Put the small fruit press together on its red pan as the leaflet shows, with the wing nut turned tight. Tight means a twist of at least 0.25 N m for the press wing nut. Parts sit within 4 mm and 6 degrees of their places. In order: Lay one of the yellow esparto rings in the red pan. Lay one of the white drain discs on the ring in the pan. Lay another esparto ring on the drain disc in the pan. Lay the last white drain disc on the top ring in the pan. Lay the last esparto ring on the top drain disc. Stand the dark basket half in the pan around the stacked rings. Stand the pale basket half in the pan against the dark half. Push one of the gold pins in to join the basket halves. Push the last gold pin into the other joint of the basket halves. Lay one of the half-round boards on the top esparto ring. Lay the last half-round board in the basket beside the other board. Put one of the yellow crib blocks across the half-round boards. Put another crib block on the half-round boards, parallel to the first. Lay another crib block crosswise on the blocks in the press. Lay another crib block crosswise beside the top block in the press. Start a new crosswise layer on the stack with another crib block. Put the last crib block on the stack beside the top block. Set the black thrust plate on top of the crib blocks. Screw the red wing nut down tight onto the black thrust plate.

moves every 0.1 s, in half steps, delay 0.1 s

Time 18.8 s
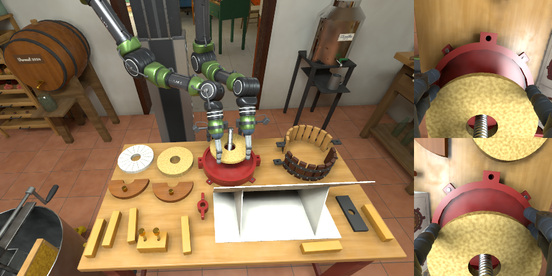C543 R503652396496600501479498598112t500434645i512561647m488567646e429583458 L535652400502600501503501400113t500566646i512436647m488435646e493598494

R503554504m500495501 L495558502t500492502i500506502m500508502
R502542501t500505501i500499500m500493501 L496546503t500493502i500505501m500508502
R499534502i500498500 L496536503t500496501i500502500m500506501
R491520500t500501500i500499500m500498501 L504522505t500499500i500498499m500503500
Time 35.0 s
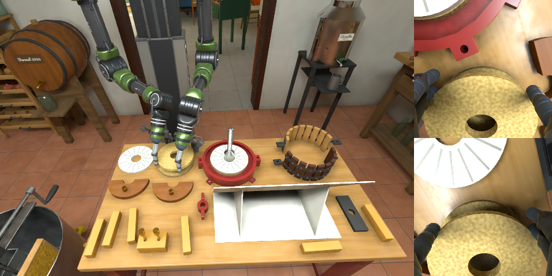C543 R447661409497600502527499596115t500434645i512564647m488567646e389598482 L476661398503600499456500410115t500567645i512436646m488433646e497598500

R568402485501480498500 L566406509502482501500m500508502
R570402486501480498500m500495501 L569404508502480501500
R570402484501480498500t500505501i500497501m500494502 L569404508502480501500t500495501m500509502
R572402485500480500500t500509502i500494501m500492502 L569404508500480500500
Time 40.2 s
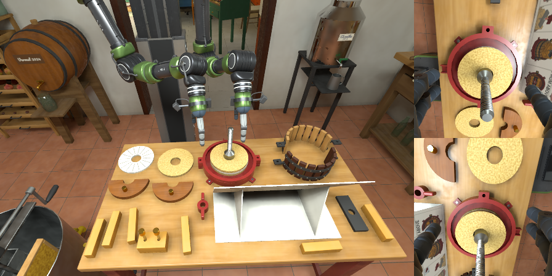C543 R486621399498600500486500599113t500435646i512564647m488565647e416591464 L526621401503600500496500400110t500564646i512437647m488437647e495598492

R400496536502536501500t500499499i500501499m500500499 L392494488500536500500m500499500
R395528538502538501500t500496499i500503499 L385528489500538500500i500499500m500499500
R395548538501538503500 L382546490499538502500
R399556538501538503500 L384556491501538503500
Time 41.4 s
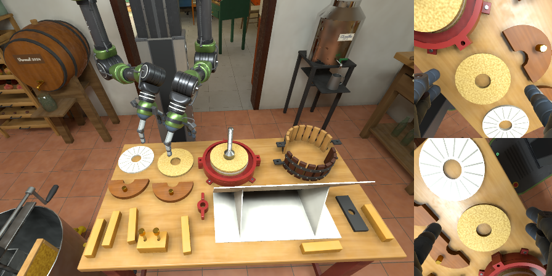C543 R434642418498600502552499586112t500435646i512564647m488564646e380598490 L465642396503600499434502425112t500565646i512436647m488436647e496598491

R409560532500536500500 L375562495499538502500
R412560531500538500500 L375560495499536502500
R412560531500538500500 L374560497498536504500
R416558529499536502500 L376558498498536504500
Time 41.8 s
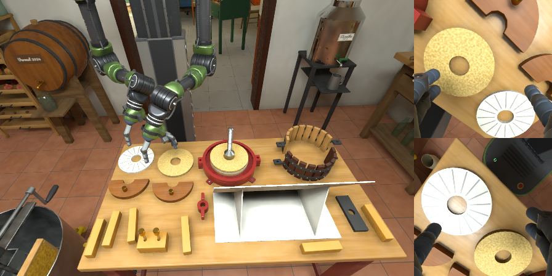C543 R418653423499600503570499571112t500435646i512564647m488564646e373597500 L442653394503600499418502443112t500565646i512436647m488436647e492598482

R419554526499534502500 L382556499499534502500
R437542520499528502500 L404544500499528502500
R456530514500520500500 L434532500499520502500
R477516508 L465516501
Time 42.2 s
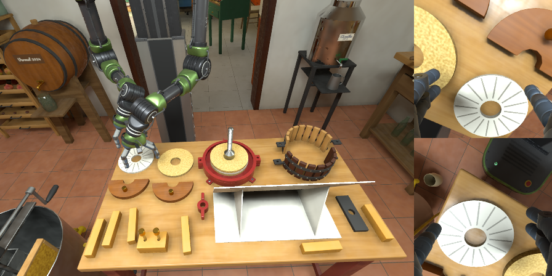C543 R404662427499600503583499556112t500435646i512564647m488564646e371595507 L423662394503600498408502460112t500565646i512436647m488436647e484596473

L486506501
L497500501
hold
hold
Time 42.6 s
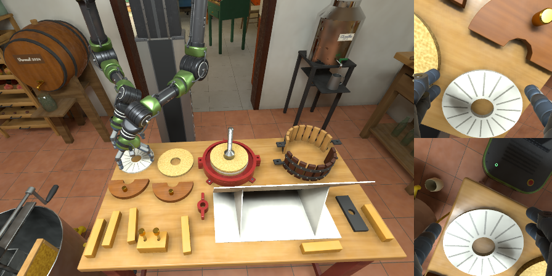C543 R402663427500600503584499554112t500435646i512564647m488564646e371595507 L420663394502600497407501463112t500565646i512436647m488436647e484596472

hold
R501508503 L502508501
R501520503 L502520501
R501538503 L502538501
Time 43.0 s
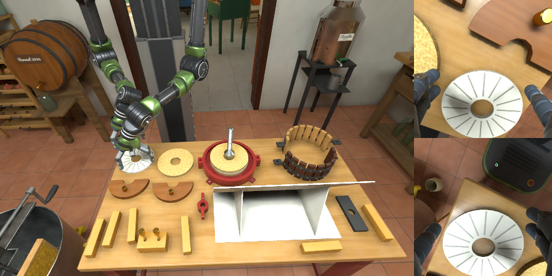C543 R402665428499600503584499554112t500435646i512564647m488564646e371595507 L420665394502600497407501462112t500565646i512436647m488436647e483596472

R501550503 L502550501
R502554501 L502554501500502500500
R502546501 L502546501
R503532499 L501532503
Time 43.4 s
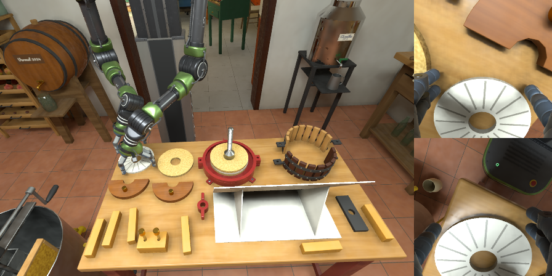C543 R402674428499600503584499554112t500435646i512564647m488564646e372595505 L420674394502600498407501463112t500565646i512436647m488436647e482595470

R504518497 L499518506
R504506493 L496506511
R507506488m500499501 L495506518
R509506484 L494506519m500502501
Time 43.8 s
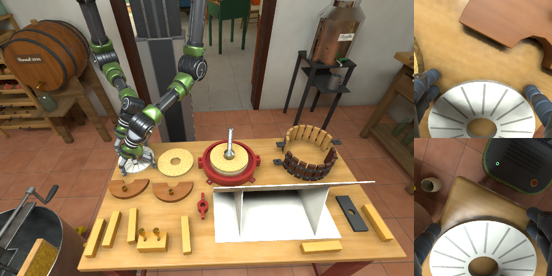C543 R403675427500600503584499554114t500434645i512565646m488566646e373596504 L419675395502600497407501463113t500565645i512436647m488434646e482595470

R509506484 L494508519
R507508488m500496501 Lm500503501
Ri500498500 L498510512m500504501
Rt500502500m500494501 L500508509t500499500m500505501
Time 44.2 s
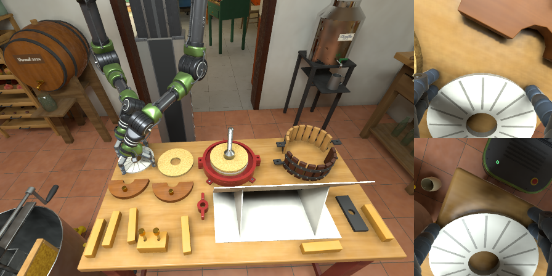C543 R404676425500600503584499554116t500433645i512565646m488567646e375596502 L418675396502600497407501463115t500566645i512435646m488433646e482596471

R505504496497500501500t500503501i500497501m500494502 L500504509
R504496497496500500500m500493502 L501498507505500503500m500507502
R504490497490500497500t500504501 L502490505511500506500
R503484499480500491500i500497501m500492502 L503486504521498512500t500498501i500502500m500507502
